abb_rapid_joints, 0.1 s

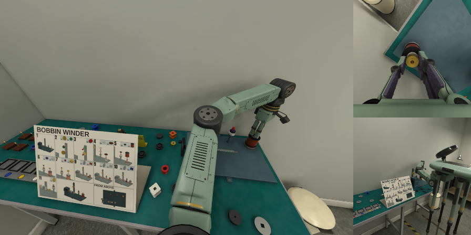R joints 2 101 85 60 83 100 76, 765 -348 122, 0 1 -100, -65 76 1, 28. Torso joints 608. Base. Camera 243 12 554, 80 11 -58, 14 -99 0
MoveAbsJ [2.2,101.3,84.8,60.1,82.5,100.4,75.6], vmax, fine, tool0;
g_MoveTo 28.2;
Set_torso [608.2];
Set_base [0.0,0.0,0.0];

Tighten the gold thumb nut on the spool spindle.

MoveAbsJ [2.2,101.0,84.2,60.4,83.4,100.7,104.3], vmax, fine, tool0;
g_MoveTo 25.6;
Set_base [0.0,0.1,0.0];
